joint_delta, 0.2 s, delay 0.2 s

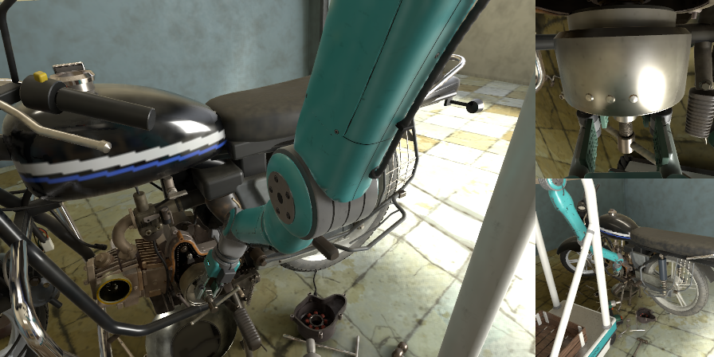R joints 16 16 38 36 -48 -23, 821 -46 378, 32 36 -87, -21 -87 -44, 29. Camera 257 211 1039, 65 -57 -49, -68 -73 -5

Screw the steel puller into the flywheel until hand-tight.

R540559360653488347472
